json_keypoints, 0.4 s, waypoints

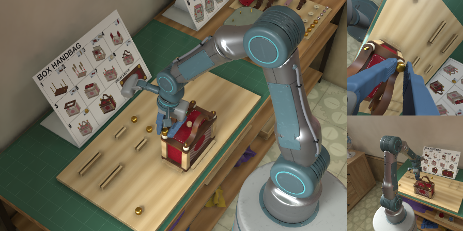R 462 95 165, 14 8 -99, 88 44 16, 21. Camera -260 774 1404, 45 -46 -76, -71 -70 0
{"arm": {"points": [444.6, 85.4, 283.3, 443.6, 85.7, 161.6, 479.4, 103.6, 168.1]}}

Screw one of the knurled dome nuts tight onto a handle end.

{"arm": {"points": [443.5, 92.8, 282.9, 452.2, 90.0, 162.9, 470.9, 82.7, 166.1]}}
